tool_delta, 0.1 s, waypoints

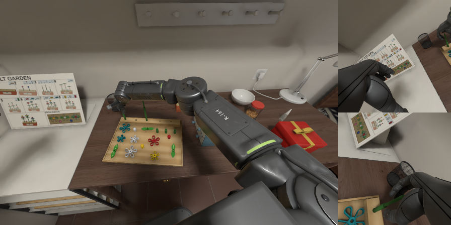R -260 481 480, 0 100 0, -67 0 74, 24, tips 13 21 104, 20 58 105, 5 58 105, -8 34 55, -18 33 50. L -457 240 179, 0 100 0, 36 0 -93, 81, tips 13 10 103, 18 -89 104, 3 -90 105, -11 -90 102, -24 -88 86. Base. Head -21 46. Camera 593, 0 72 70, 100 0 0

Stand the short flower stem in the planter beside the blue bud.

R500500527501500501499t500500500i500500500m500500500r500500500l500500500 L501500500500500500500 B500500500 E501500
